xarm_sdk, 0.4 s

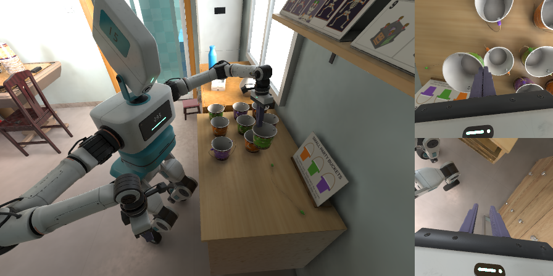R 320 -350 137, -3 -5 -100, 80 -60 0, 32. L 529 302 210, 11 -10 -99, -67 73 -15, 1. Base. Camera 640 -482 799, -35 66 -67, 90 44 -4
right.set_servo_cartesian([320.2, -350.4, 137.3, 179.7, 3.1, 52.9])
right.set_gripper_position(212)
left.set_servo_cartesian([529.3, 302.4, 210.3, -171.5, 0.5, -137.5])
left.set_gripper_position(5)
base.move(0.0, 0.0, 0.0)

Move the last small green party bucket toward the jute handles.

right.set_servo_cartesian([320.2, -350.4, 137.2, 179.7, 3.1, 52.9])
left.set_servo_cartesian([468.7, 184.2, 150.6, -171.3, 0.2, -174.2])
left.set_gripper_position(0)
